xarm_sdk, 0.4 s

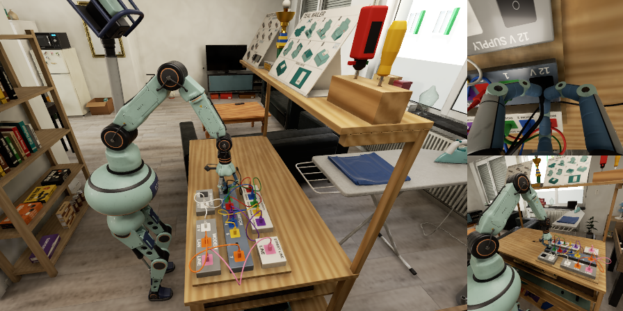R 460 -103 883, 3 -6 -100, 64 77 -3, 7, tips 0 -14 132, 6 3 130, -12 6 132. Base. Camera 358 -978 1580, 13 86 -50, 99 -15 0
arm.set_servo_cartesian([460.4, -103.5, 883.4, -178.2, 3.5, 140.4])
arm.set_gripper_position(40)
arm.move_thumb(0.0, -14.0, 131.5)
arm.move_index(5.9, 3.3, 129.7)
arm.move_middle(-11.6, 6.3, 131.8)
base.move(0.0, 0.0, 0.0)

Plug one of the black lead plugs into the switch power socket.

arm.set_servo_cartesian([459.7, -102.3, 875.5, -178.1, 3.2, 140.4])
arm.set_gripper_position(30)
arm.move_thumb(-1.0, 5.0, 117.5)
arm.move_index(-10.6, -6.7, 113.2)
arm.move_middle(10.4, -9.7, 108.3)
base.move(0.0, -0.1, 0.0)
